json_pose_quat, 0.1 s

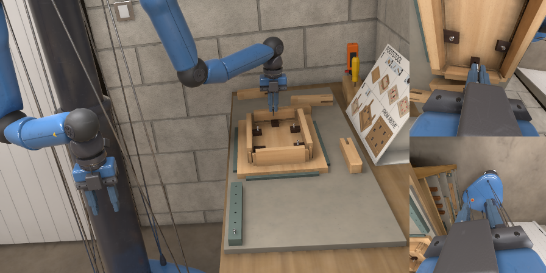R 305 -134 167, 0 0 -100, -50 -87 0, 40. L 115 611 117, -2 -5 -100, -65 -76 6, 8. Base. Camera 1193 -375 753, -76 47 -44, 58 80 -13
{"right": {"position": [0.305, -0.134, 0.167], "rotation": [0.001, -0.966, 0.258, -0.002], "gripper": 0.040}, "left": {"position": [0.115, 0.611, 0.117], "rotation": [0.029, 0.937, -0.348, -0.001], "gripper": 0.008}, "base": [0.000, 0.000, 0.000]}

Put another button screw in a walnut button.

{"left": {"position": [0.107, 0.620, 0.097], "rotation": [0.026, 0.937, -0.348, -0.005], "gripper": 0.000}}
